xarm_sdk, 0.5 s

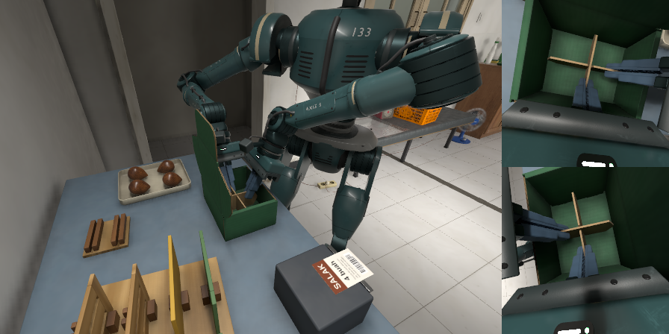R 387 -146 45, 29 46 -84, 85 -53 0, 2. L 380 -90 47, 36 -25 -90, -54 -84 1, 2. Base. Camera 813 190 444, -72 -45 -52, -53 84 0
right.set_servo_cartesian([387.2, -146.1, 45.3, 179.7, -32.7, 58.3])
right.set_gripper_position(17)
left.set_servo_cartesian([380.3, -89.5, 46.5, 179.1, -25.7, -32.4])
left.set_gripper_position(15)
base.move(0.0, 0.0, 0.0)

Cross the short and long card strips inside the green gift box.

right.set_servo_cartesian([389.2, -148.4, 45.2, 179.2, -32.6, 58.0])
right.set_gripper_position(4)
left.set_servo_cartesian([386.7, -81.4, 41.6, 180.2, -25.2, -32.3])
left.set_gripper_position(3)
base.move(0.0, 0.2, 0.0)
